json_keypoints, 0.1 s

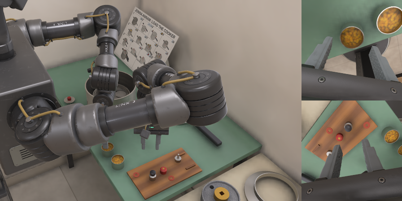R 400 -220 197, 0 0 -100, -85 53 0, 35. L 330 -16 84, 0 1 -100, -57 -82 0, 66. Base. Camera -13 -851 988, 42 66 -62, 85 -52 3
{"right": {"points": [399.9, -220.3, 316.9, 423.7, -234.9, 196.9, 376.6, -205.6, 196.8]}, "left": {"points": [329.7, -17.1, 204.1, 305.3, -51.7, 84.0, 353.9, 18.8, 84.3]}, "base": [0.0, 0.0, 0.000]}

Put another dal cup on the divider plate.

{"right": {"points": [399.7, -220.0, 316.9, 423.6, -234.6, 197.0, 376.4, -205.3, 196.9]}, "left": {"points": [330.1, -17.1, 200.1, 305.9, -52.1, 80.0, 354.4, 18.4, 80.2]}, "base": [-0.1, 0.0, 0.000]}
